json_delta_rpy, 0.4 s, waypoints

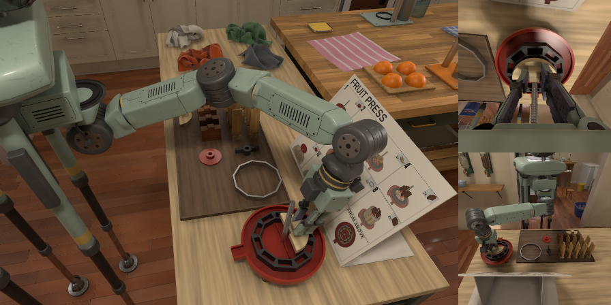R 604 -443 113, -24 5 -97, -19 -98 -1, 22. Base. Camera 301 -699 702, 30 64 -71, 91 -42 0

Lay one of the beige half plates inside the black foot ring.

{"arm": {"position": {"x": -4.4, "y": 0.9, "z": -16.2}, "grip": 0.00}, "base": {"forward": -0.1, "left": 0.1, "turn_left": 0.0}}
